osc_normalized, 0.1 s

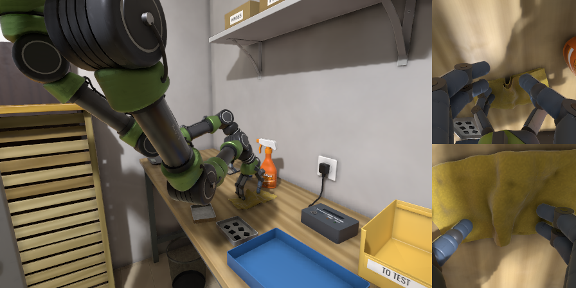R 672 -50 823, 0 0 -100, -97 24 0, 73, tips 0 -46 145, 12 45 146, -12 45 147. L 715 38 897, -12 -12 -98, 81 -58 -3, 34, tips 0 26 145, 12 -24 146, -12 -25 147. Camera -73 -571 1237, 70 67 -22, 69 -73 -2

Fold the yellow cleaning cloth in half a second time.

[0.001, -0.003, 0.001, -0.002, 0.005, 0.002, -0.17, 0.000, 0.000, 0.000, 0.000, 0.000, 0.000, 0.000, 0.000, 0.000, 0.004, 0.000, 0.001, 0.000, 0.000, 0.000, 0.46, 0.000, 0.000, 0.000, 0.000, 0.000, 0.000, 0.000, 0.000, 0.000]
